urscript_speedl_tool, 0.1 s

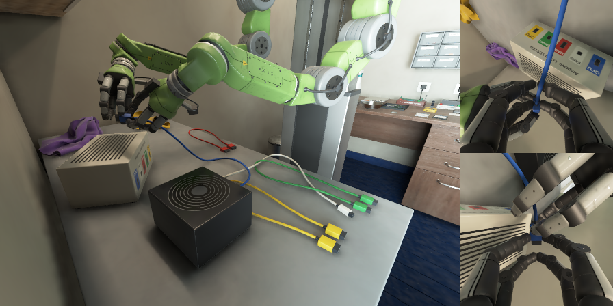R -286 121 505, 10 59 -80, 28 -79 -54, 16, tips 19 -15 146, 18 16 146, -18 6 145, -18 -5 146. L -238 140 517, -80 55 24, 15 57 -81, 1, tips 19 9 146, 18 -8 146, -18 -11 144, -18 12 144. Base. Camera 325, -1 41 91, 100 2 0

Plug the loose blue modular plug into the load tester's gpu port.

speedl(in_tool([0.000, 0.000, 0.000, 0.00, 0.00, 0.00]), a=5) # right
rq_move(221) # right
set_thumb([0.000, 0.000, 0.000]) # right
set_index([0.000, 0.014, -0.009]) # right
set_middle([0.000, 0.015, -0.009]) # right
set_ring([0.000, -0.011, -0.009]) # right
speedl(in_tool([0.000, 0.000, 0.000, 0.00, 0.00, 0.00]), a=5) # left
rq_move(254) # left
set_thumb([0.000, 0.000, 0.000]) # left
set_index([0.000, 0.000, 0.000]) # left
set_middle([0.000, 0.000, 0.000]) # left
set_ring([0.000, 0.000, 0.000]) # left
set_base([0.000, 0.000, 0.00])
